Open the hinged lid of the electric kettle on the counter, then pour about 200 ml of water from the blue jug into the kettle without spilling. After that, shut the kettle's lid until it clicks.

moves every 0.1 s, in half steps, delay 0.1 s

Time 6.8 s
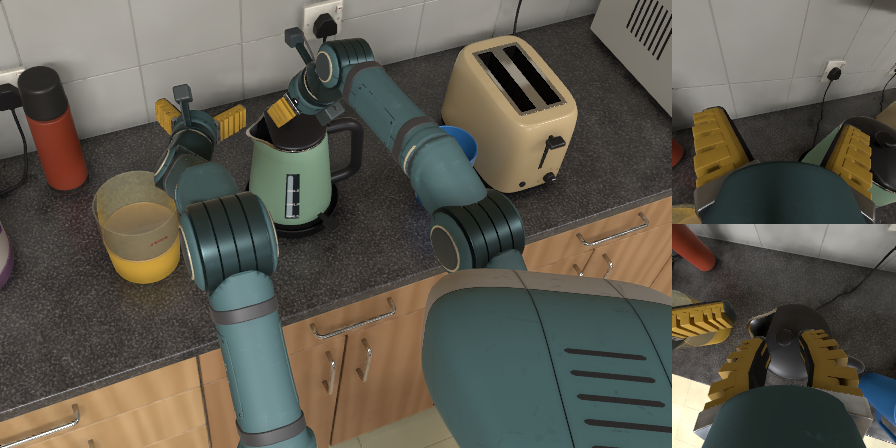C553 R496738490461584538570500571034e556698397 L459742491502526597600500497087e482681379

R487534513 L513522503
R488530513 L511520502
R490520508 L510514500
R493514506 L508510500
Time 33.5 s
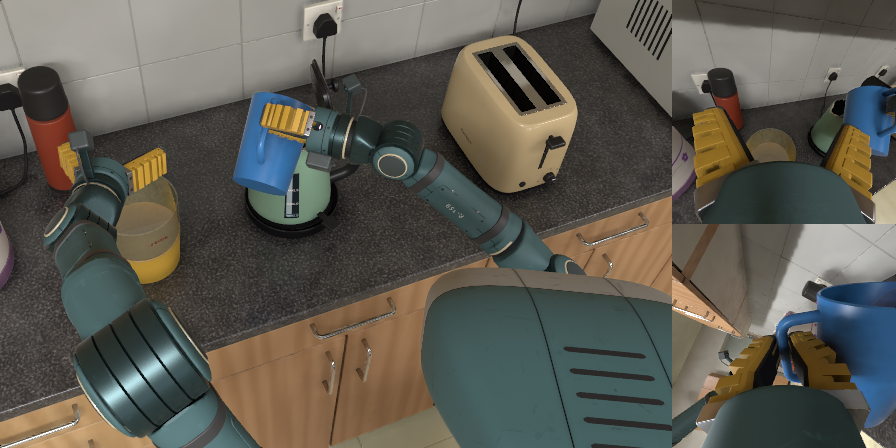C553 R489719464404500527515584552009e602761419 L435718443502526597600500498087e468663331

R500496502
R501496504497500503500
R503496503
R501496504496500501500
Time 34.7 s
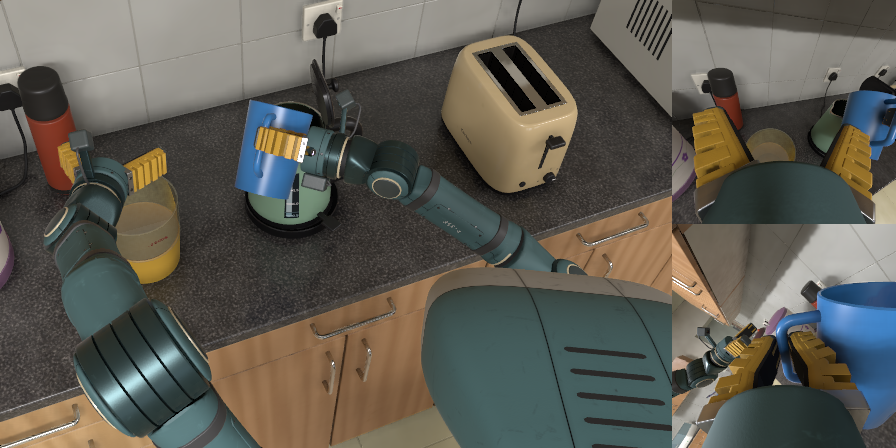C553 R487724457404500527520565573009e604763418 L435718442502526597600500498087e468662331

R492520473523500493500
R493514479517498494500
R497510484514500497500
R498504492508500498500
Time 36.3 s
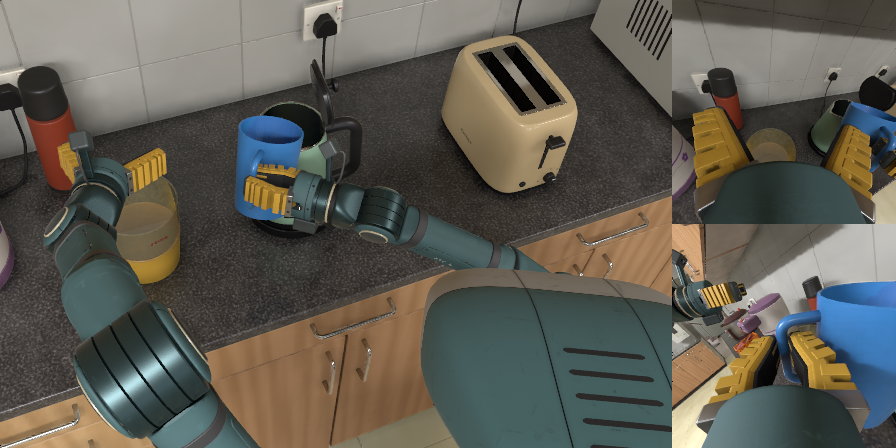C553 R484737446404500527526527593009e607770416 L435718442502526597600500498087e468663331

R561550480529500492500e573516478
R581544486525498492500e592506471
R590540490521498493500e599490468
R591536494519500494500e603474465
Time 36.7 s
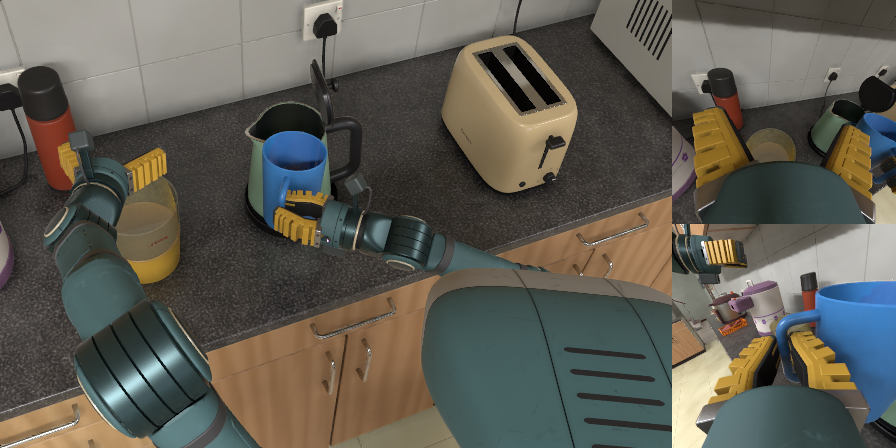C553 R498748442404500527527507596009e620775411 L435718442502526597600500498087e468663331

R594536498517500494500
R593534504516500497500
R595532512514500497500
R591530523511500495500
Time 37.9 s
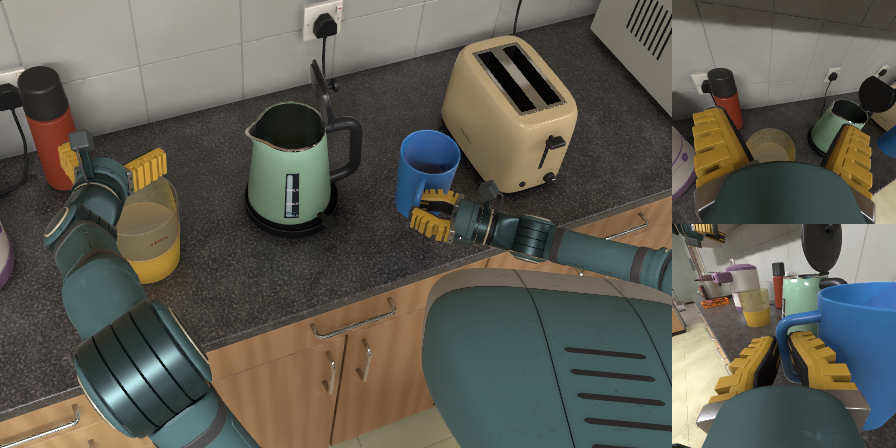C553 R554767464404500528528491596009e655733395 L435718442502526597600500498087e468663331

R561532564
R537540564502502498500
R511546557
R495544542500502498500
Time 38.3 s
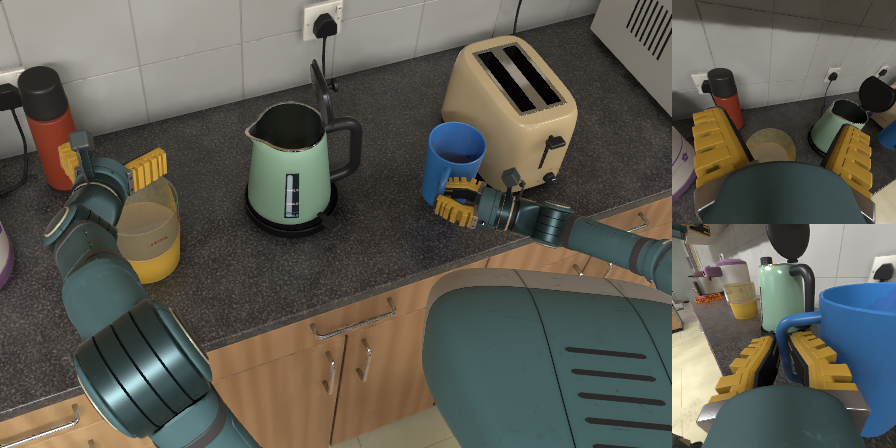C553 R565775477404501528528491596009e651735398 L435718442502526597600500498087e468663331

R493536524
R496522509
R498514502
R500510500
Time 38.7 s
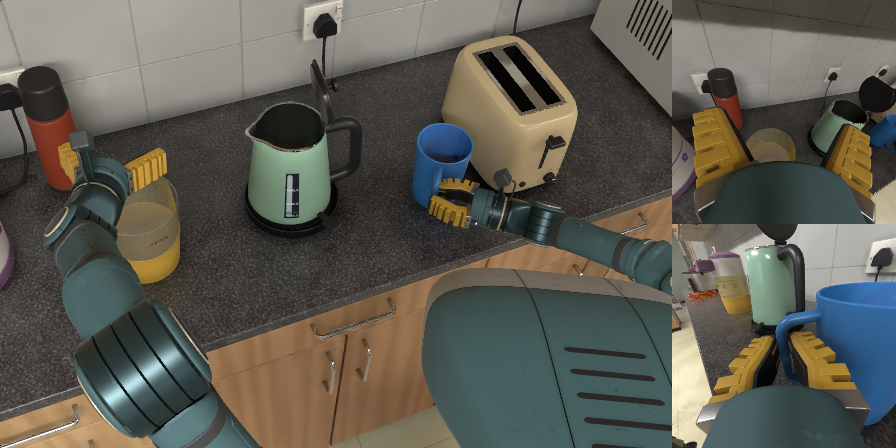C553 R564782482404501528528492596009e646741403 L435718443502526597600500498087e468663331

R500506500
hold
R500500500502500498500
hold
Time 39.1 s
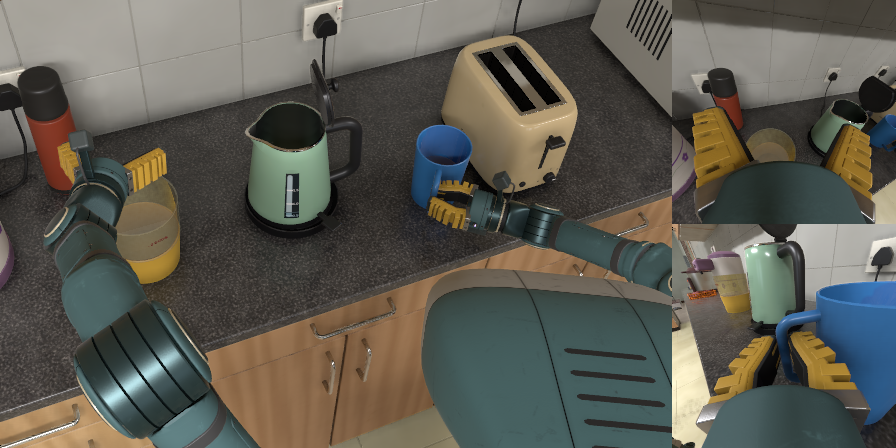C553 R564783482404501529528492596009e646742403 L435718442502526597600500498087e468663331

hold
R500502500500500500512
hold
hold
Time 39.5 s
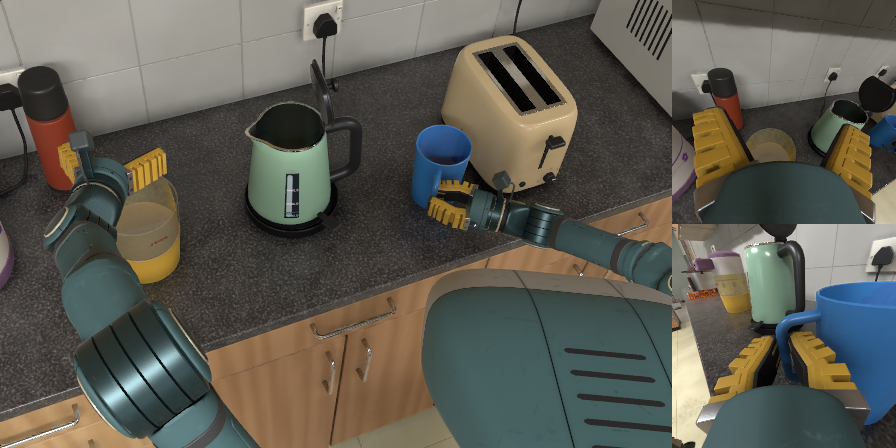C553 R564783482404501528528492596009e646742403 L435718442502526597600500498087e468663331

hold
hold
hold
R502500500
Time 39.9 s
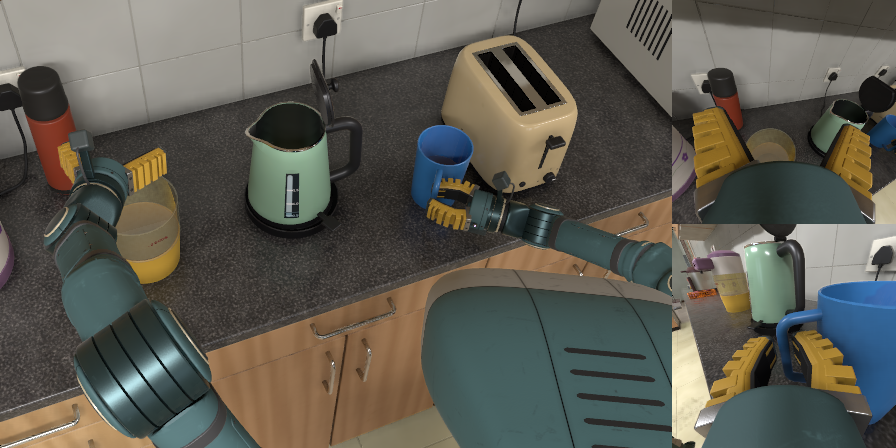C553 R564783482404501528528492596020e646742403 L435718442502526597600500498087e468663331

R505502497
R511504494
R520504489
R530502487
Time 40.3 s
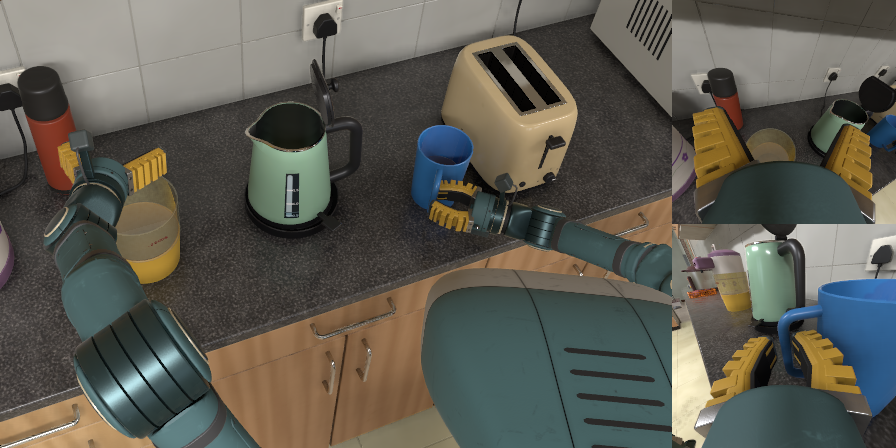C553 R565784481404501528528492596020e647742403 L435718442502526597600500498087e468663331

R540500485
R543496482500500498500
R534480486495502497500e524478478
R521462493489506494500e520458477
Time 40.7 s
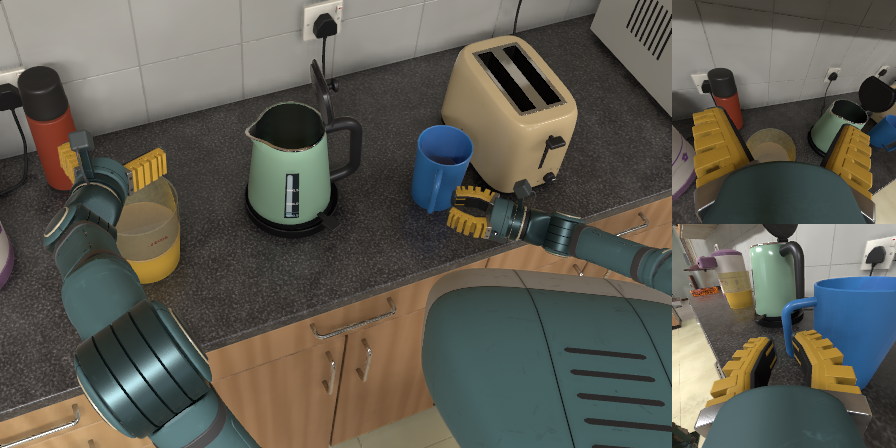C553 R574783478404502529528492595020e652740399 L435718442502526597600500498087e468663331

R519432494480510492500e512418473
R525412492475514487500
R525400494470516486500
R514402499470516486500
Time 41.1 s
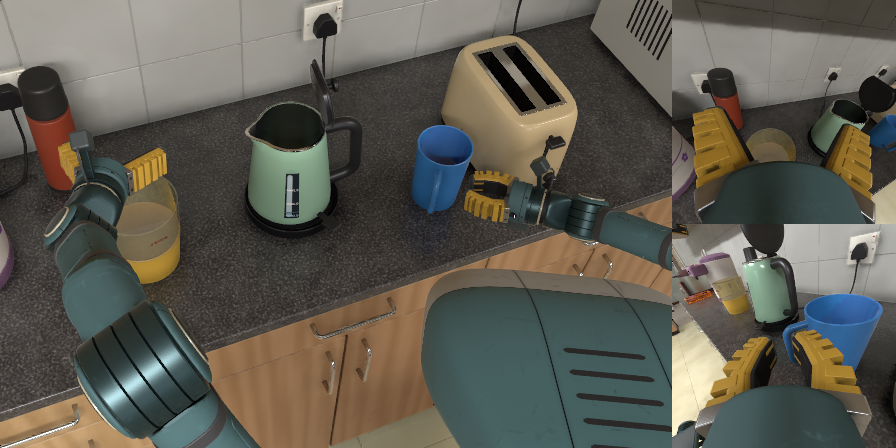C553 R579768476408515536537504593020e655724393 L435718442502526597600500498087e468663331

R492412512470516486500
R469422525470516486500
R441438540470516486500
R422454548473514488500
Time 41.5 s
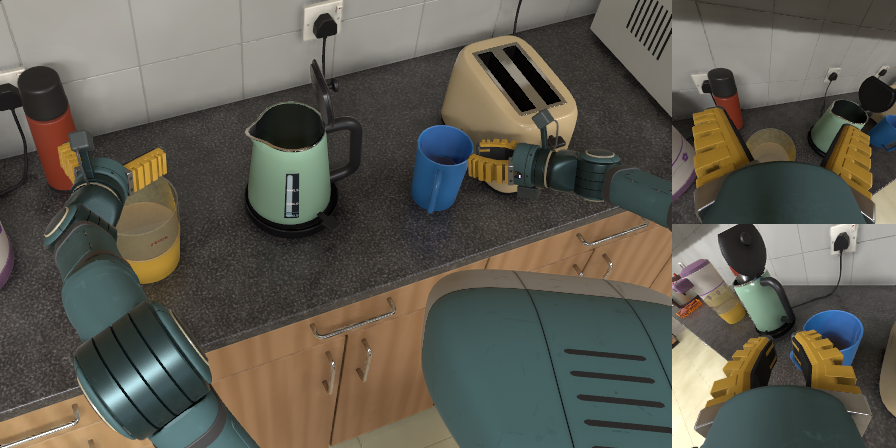C553 R575750480415532541549520585020e645700388 L435718442502526597600500498087e468663330

R412462554475514489500
R410466557477514489500
R410468555477512489500
R409470553477512489500
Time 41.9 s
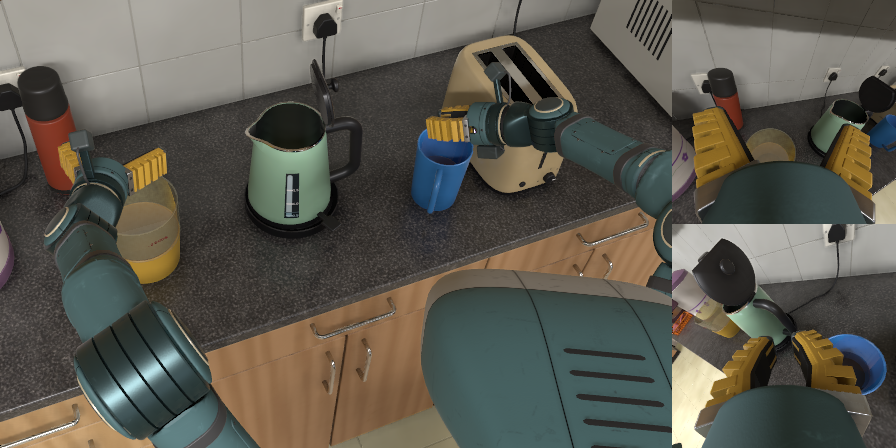C553 R557741491422547542559530575020e625691395 L435718442502526597600500498087e468663330

R410472555477514489500
R410470555477514489500
R419472549479512488500
R431478540482510492500
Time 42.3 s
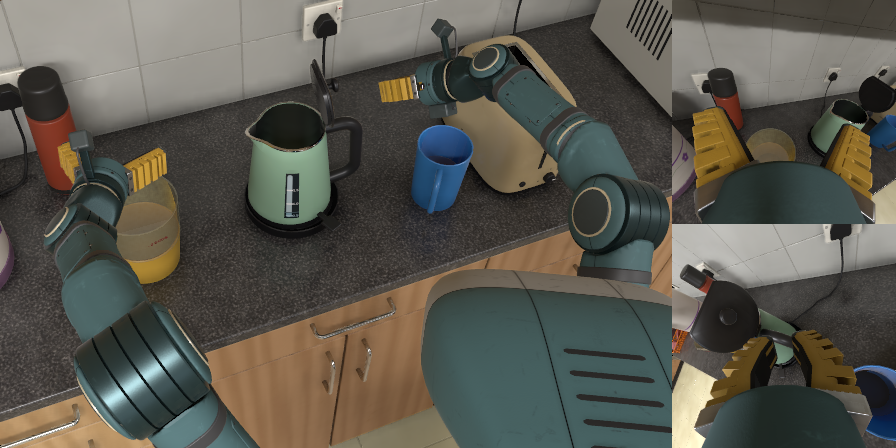C553 R538734503430560539568537564020e600692403 L435718442502526597600500498087e468663330

R451486529487508495500
R471492517493506495500
R487496507498502498500
hold
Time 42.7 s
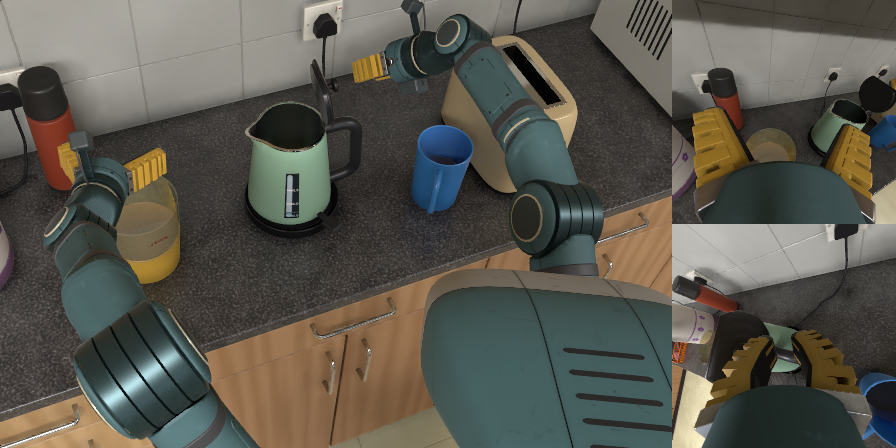C553 R528731508435566537572539557020e584702408 L435718442502526597600500498087e468663330

R502502502
hold
R500500500500500500480
R498500498
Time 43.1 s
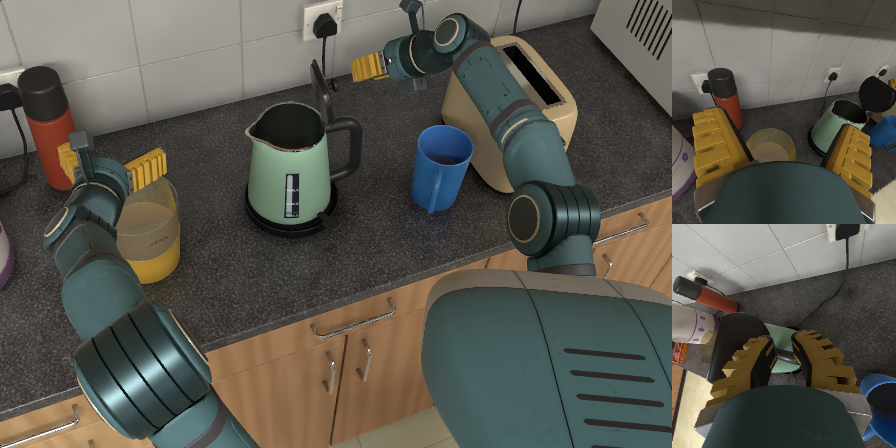C553 R528731508435566537572539557020e583702409 L435718442502526597600500498087e468663330

R494502499
R491502498
R487502497
R478502493
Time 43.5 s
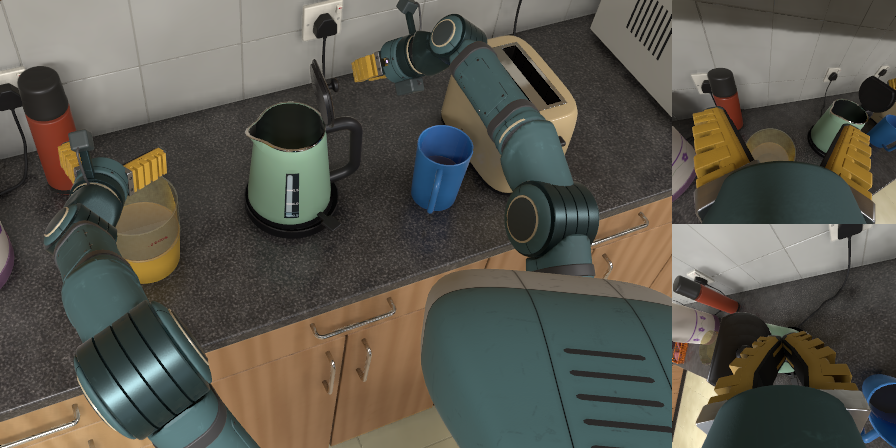C553 R527732508435566537572539557000e582702409 L435718442502526597600500498087e468663330

R465504489
R456500485501500496500
R451496482502500489500
R442492478504500483500
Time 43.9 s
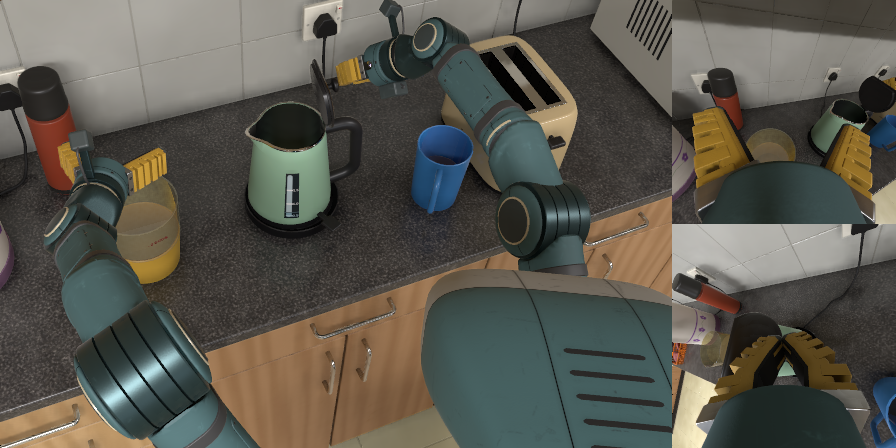C553 R519732505436568537573537557000e579701407 L435718442502526597600500498087e468663330

R433496474507500476500
R424506470510500471500
R421520468510500469500
R433532474508500472500
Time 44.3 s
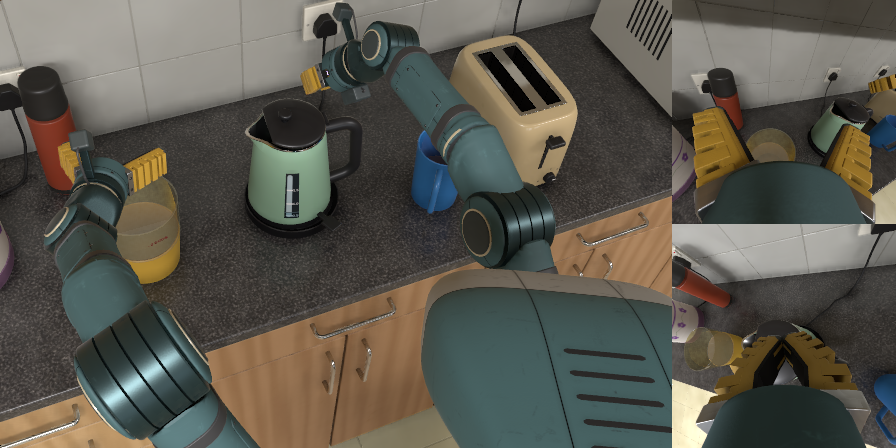C553 R504732499449576541578520559000e566700403 L435718442502526597600500498087e468663330

R446538479507500474500
R462536486506500480500
R475528491505500487500
R487524495504500491500
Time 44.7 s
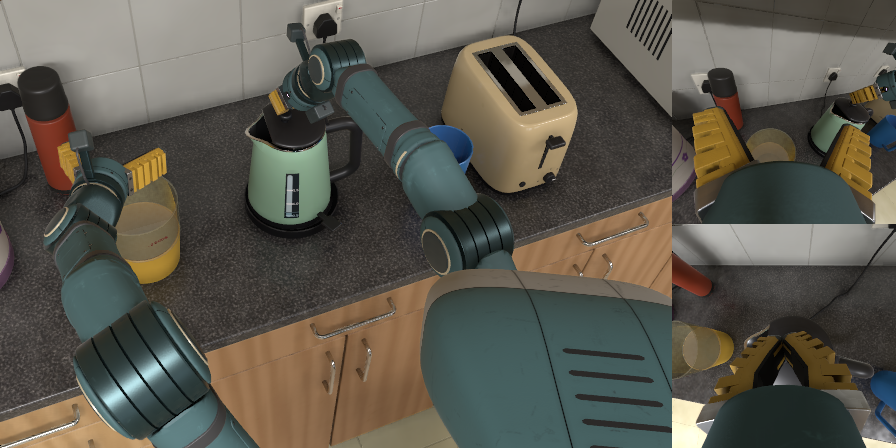C553 R494740495463581545580503560000e554703400 L435718442502526597600500498087e468663330

R493524497
R495530497498500498500
R496534499
R496538499
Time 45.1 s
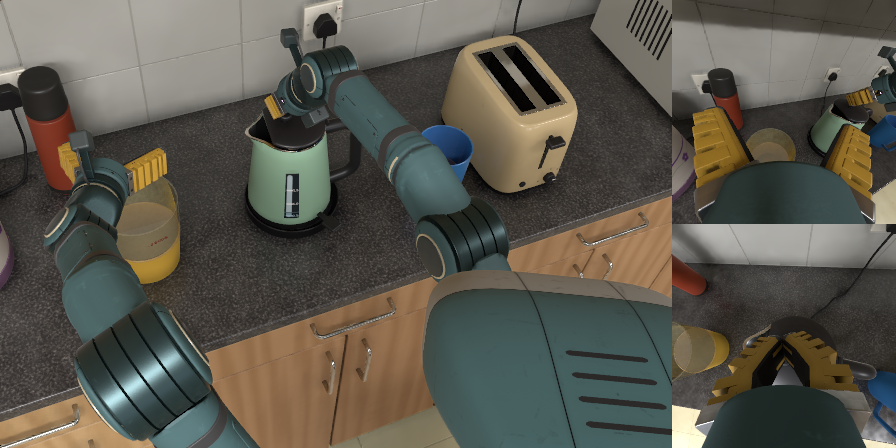C553 R493741495465581547580500560000e552703399 L435717442502525597600500498087e468663331

R495542497
R495542497495500497500
hold
R496532499
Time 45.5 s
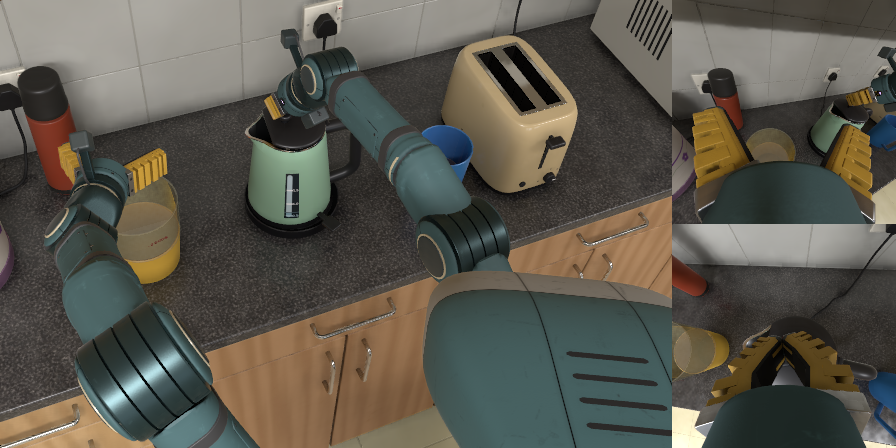C553 R493741495465580548580500560000e552703398 L435717442502525597600500498087e468663331

R496522499
R496504499
R495484497
R495462497
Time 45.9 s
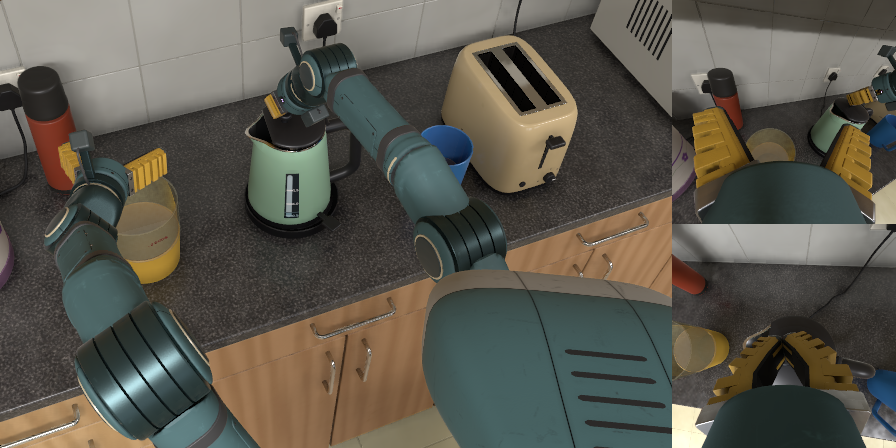C553 R493740495466582546580500560000e552704399 L435718442502526597600500498087e468663330

R498448498
R502454502
R502470502
R500486502
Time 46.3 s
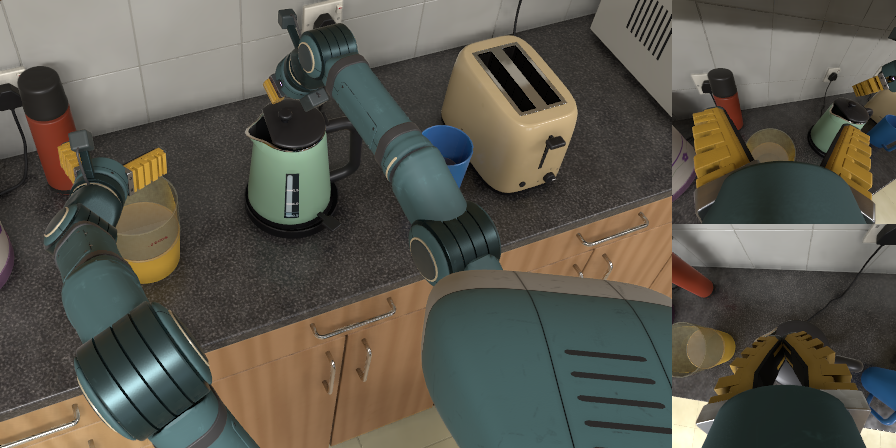C553 R492731494466582546580500560000e551707400 L435718442502526597600500498087e468663330

hold
R500500500
hold
hold
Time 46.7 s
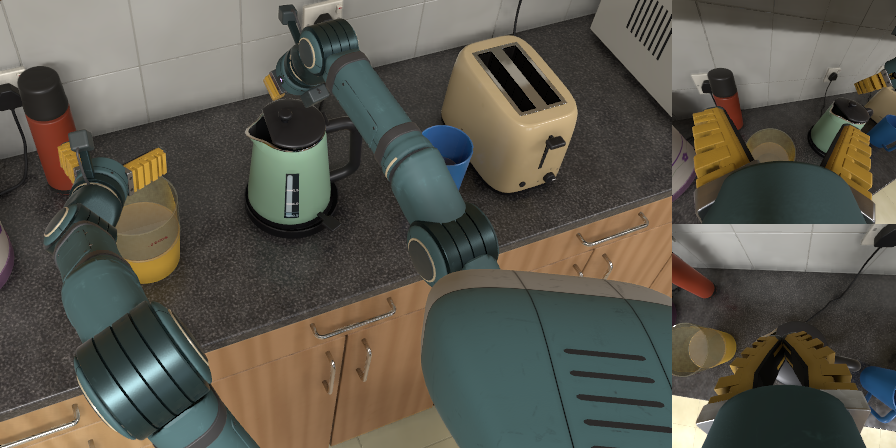C553 R492730494466582546580500560000e550709401 L435718442502526597600500498087e468663330

R500512500
R500524500
R500536500
R500540500
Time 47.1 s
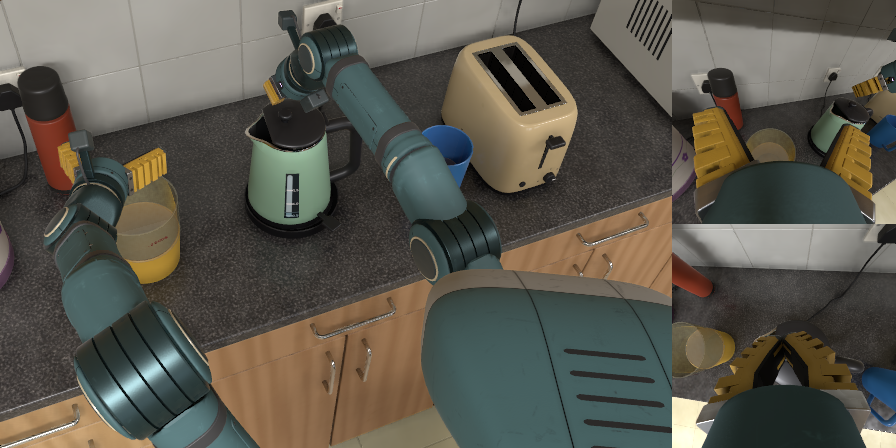C553 R492733494466582546580500560000e551707400 L435718442502526597600500498087e468663330

R500538500
R498532502
R498524502
R497522505
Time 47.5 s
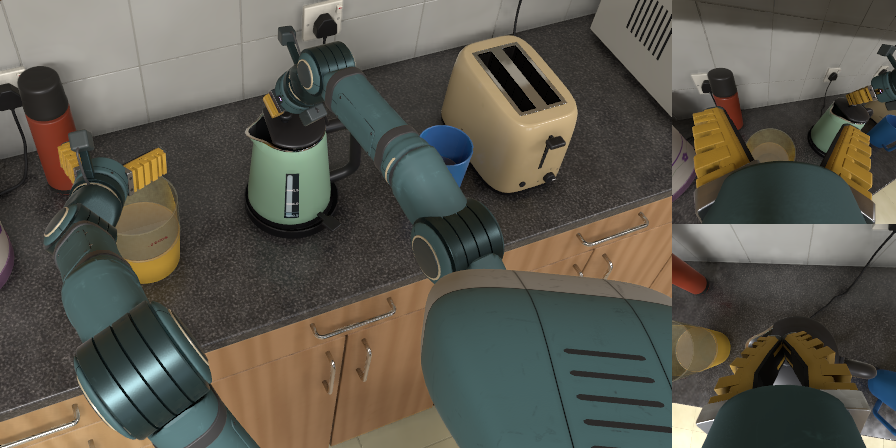C553 R492740495465582546580500560000e551705399 L435718442502526597600500498087e468663330

R497528505
R495536507
R495544507
R494550510
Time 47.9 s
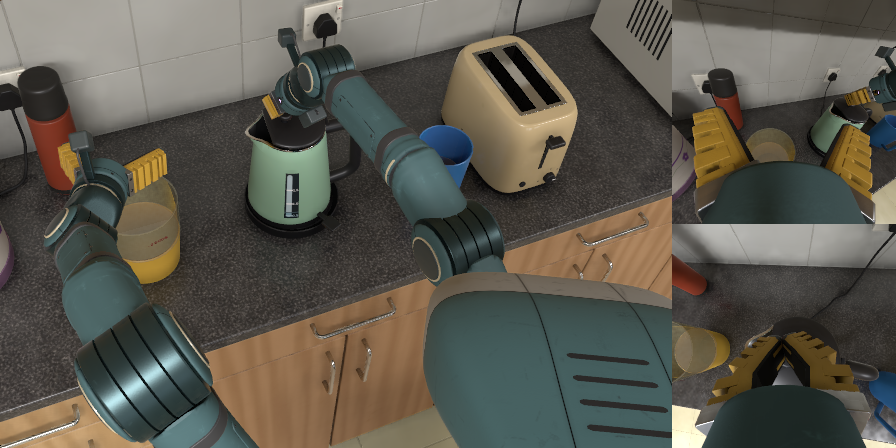C553 R492741495465581547580500560000e551705399 L435717442502525597600500498087e468663331

hold
hold
hold
R496556509
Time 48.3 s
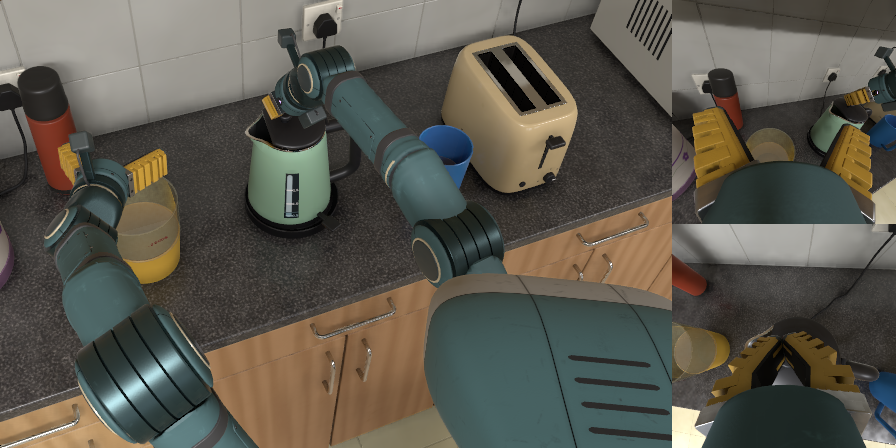C553 R492741495465581547580500560000e551706399 L435717442502525597600500498087e468663331

R497562507
R497566507
R499568506
hold
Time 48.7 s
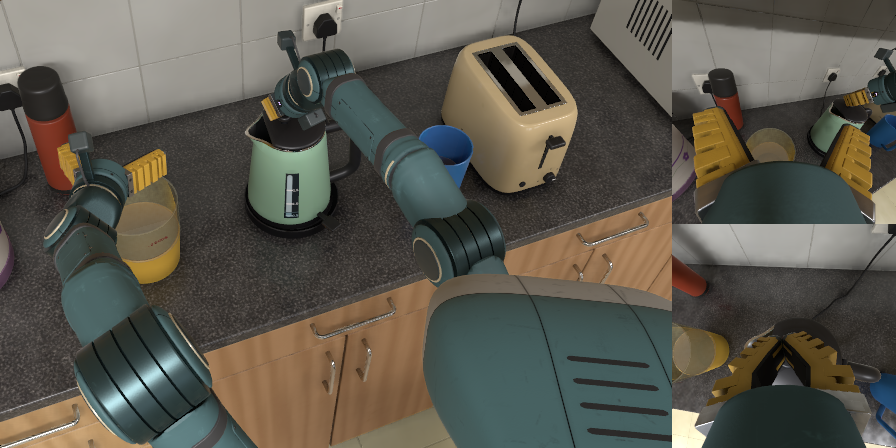C553 R492742495465580549580499560000e551704399 L435717441502525597600500498087e468663331

R499568506
hold
hold
R501550504
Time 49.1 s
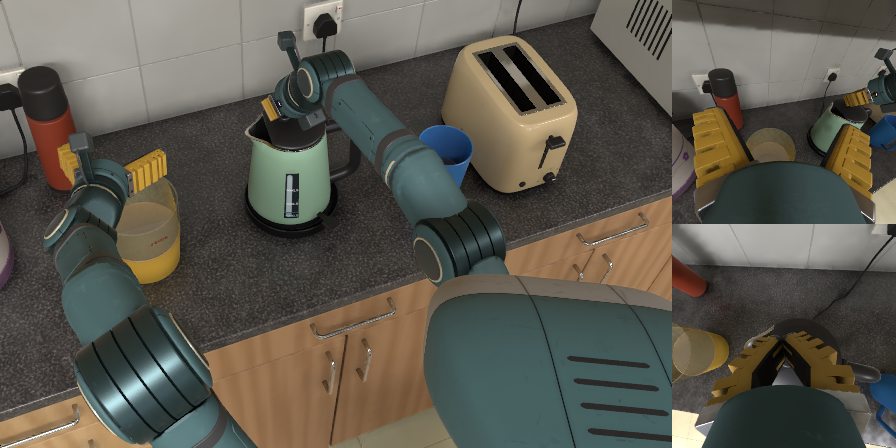C553 R492742495465580549580499560000e551704399 L435717441502525597600500498087e468663331

R501528504
R502502502
R506476499
R509454494
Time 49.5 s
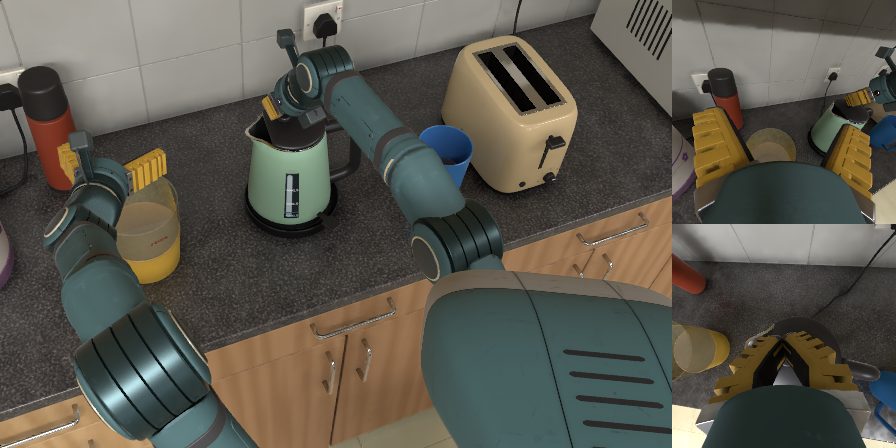C553 R492741495466582546580500560000e551705399 L435718442502526597600500498087e468663330

R508448488
R504466491
hold
hold
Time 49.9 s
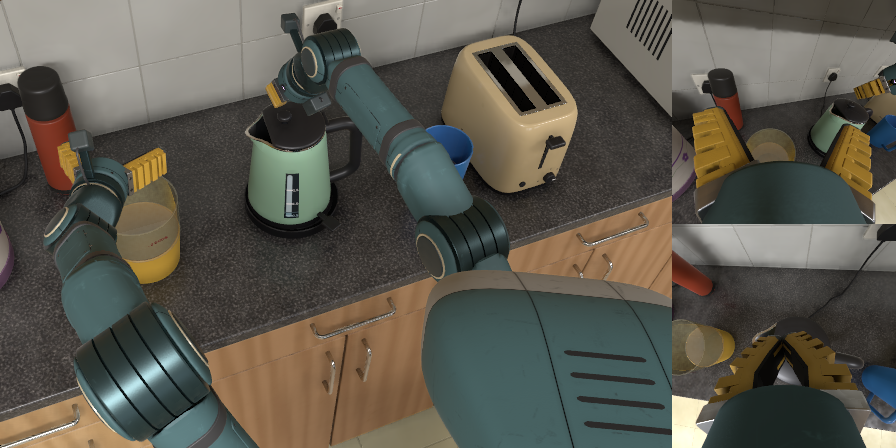C553 R493733493466582546580500560000e552702398 L435717442502525597600500498087e468663330

R500500500
R502498498500500500540
R506496490500500500540
R514494480500500500540
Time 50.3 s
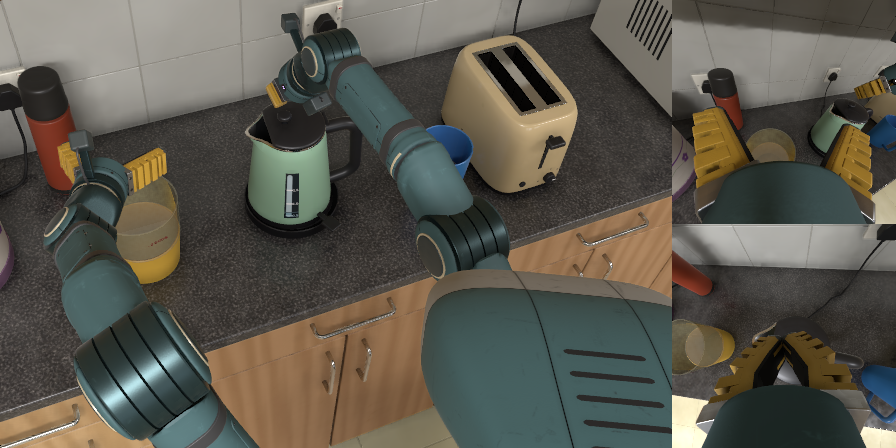C553 R493733493466582546580500560000e552702398 L435718442502526597600500498087e468663330

R528484461500500500540
R541478444500500500540e531406438
R547476434500500500540e525410427
R551476433500500500533e520422422
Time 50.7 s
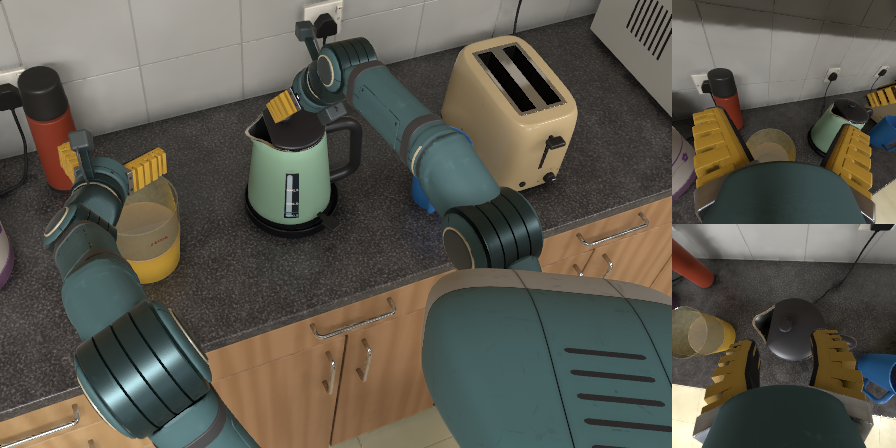C553 R499730485465582546580500560054e557687389 L435718442502526597600500498087e468663331

R546480439e520438432
R540482448e518454443
R529488463e512470461
R516494478e510484479
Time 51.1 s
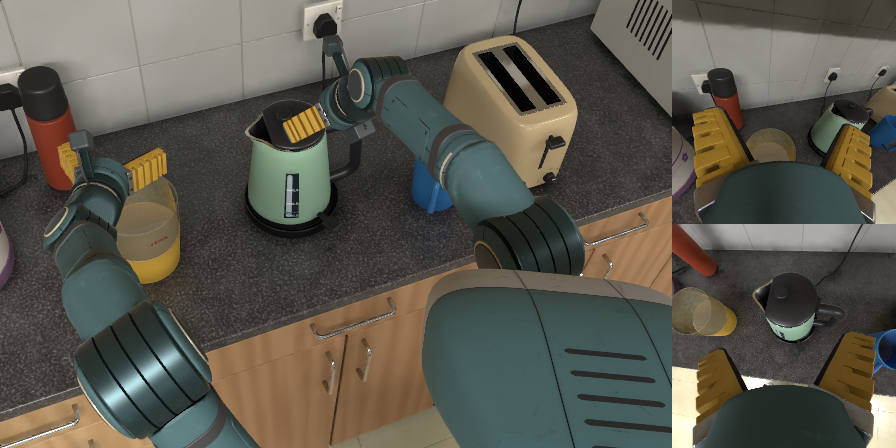C553 R510724471465581546580500560087e562673374 L435718442502526597600500498087e468663331

R507498492
R502500498
hold
hold
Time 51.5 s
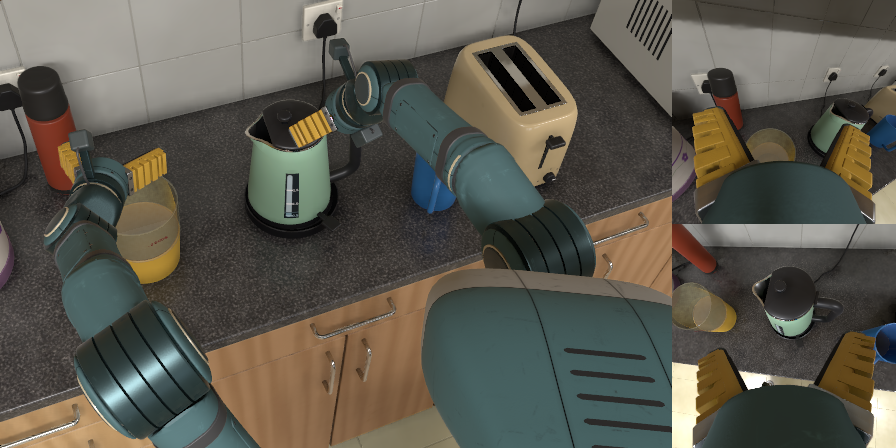C553 R511724469465582546580500560087e563670371 L435718442502526597600500498087e468663331

hold
hold
hold
hold
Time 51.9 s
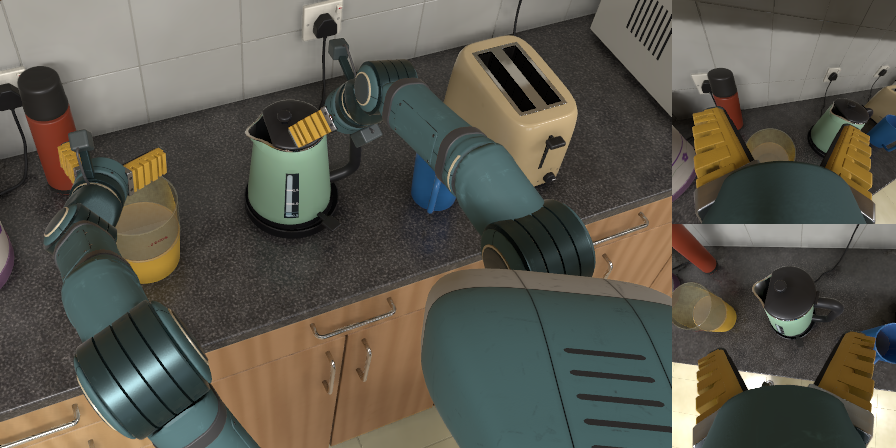C553 R511724469465582546580500560087e563670371 L435718442502526597600500498087e468663331

hold
hold
hold
hold
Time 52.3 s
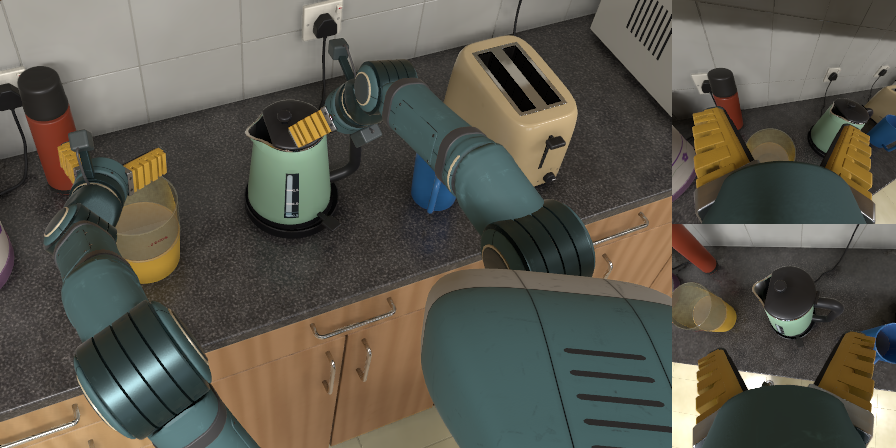C553 R511724469465582546580500560087e563670371 L435718442502526597600500498087e468663331

hold
hold
hold
hold
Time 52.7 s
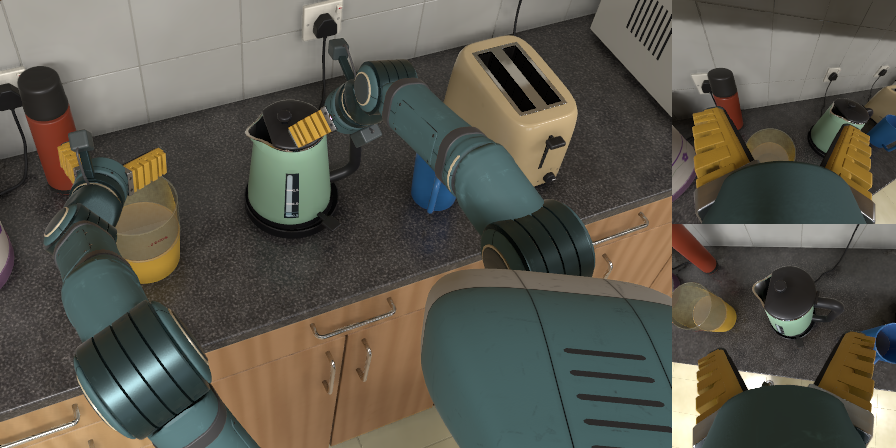C553 R511724469465582546580500560087e563670371 L435718442502526597600500498087e468663331

done
